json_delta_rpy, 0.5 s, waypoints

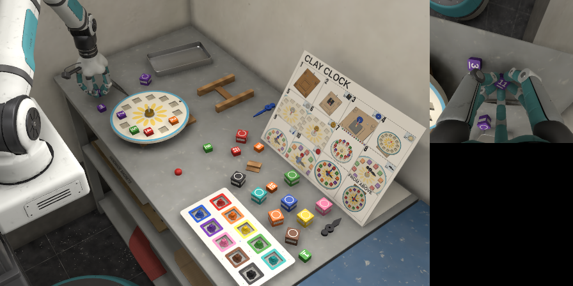R 411 480 817, 0 0 -100, 65 76 0, 21, tips 0 -18 147, 19 -6 146, 11 15 146, -11 14 146, -18 -5 146. Base. Camera -1 -877 1838, 39 61 -69, 82 -57 -3

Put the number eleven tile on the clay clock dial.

{"arm": {"position": {"x": 36.9, "y": -44.3, "z": 48.7}, "rotation": {"roll": -0.3, "pitch": -0.3, "yaw": -38.6}, "grip": 0.04, "thumb": {"thumb_x": 0.0, "thumb_y": 9.0, "thumb_z": -5.0}, "index": {"index_x": -13.1, "index_y": 4.0, "index_z": -7.0}, "middle": {"middle_x": -6.0, "middle_y": -10.0, "middle_z": -6.0}, "ring": {"ring_x": 9.0, "ring_y": -8.0, "ring_z": -6.0}, "little": {"little_x": 11.0, "little_y": 1.0, "little_z": -6.0}}, "base": {"forward": -0.1, "left": -0.2, "turn_left": 0.0}}
